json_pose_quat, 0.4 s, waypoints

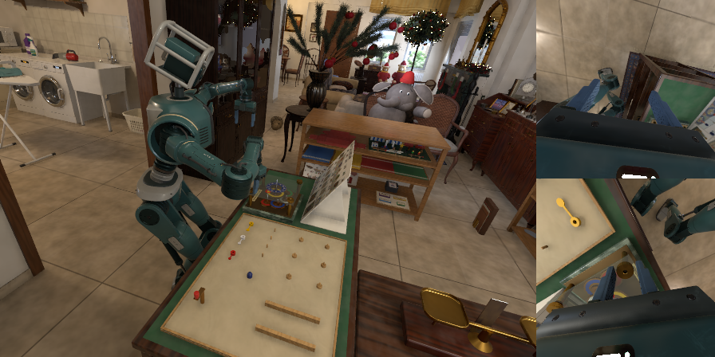R 334 -139 107, -1 3 -100, -76 65 3, 36. L 299 360 240, 0 0 -100, 92 -38 0, 86. Base. Camera 281 -1164 714, 10 88 -47, 99 -7 9
{"right": {"position": [0.334, -0.139, 0.107], "rotation": [0.002, -0.417, 0.909, 0.017], "gripper": 0.036}, "left": {"position": [0.299, 0.360, 0.240], "rotation": [0.001, 0.831, 0.557, -0.002], "gripper": 0.086}, "base": [0.000, 0.000, 0.000]}

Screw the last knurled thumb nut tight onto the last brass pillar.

{"right": {"rotation": [0.004, -0.430, 0.903, 0.017], "gripper": 0.000}}
